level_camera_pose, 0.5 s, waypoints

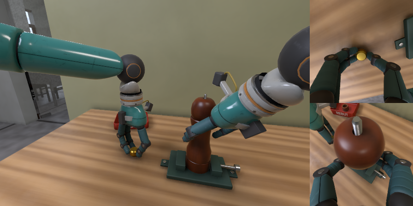R 113 181 298, -27 75 60, 91 0 41, 65, tips 0 -42 146, 12 40 146, -12 40 146. L -62 272 358, -1 100 -1, 77 0 -63, 20, tips 0 20 146, 12 -17 147, -12 -17 147. Base. Head 20 19. Camera 292, 0 33 94, 100 0 0
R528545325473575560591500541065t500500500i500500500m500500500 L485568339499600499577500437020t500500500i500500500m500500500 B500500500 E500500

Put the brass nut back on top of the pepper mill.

R530544322473575560591500541066t500499500i500501500m500501500 L485564340499600499577500437003t500483494i500512496m500512496 E499499
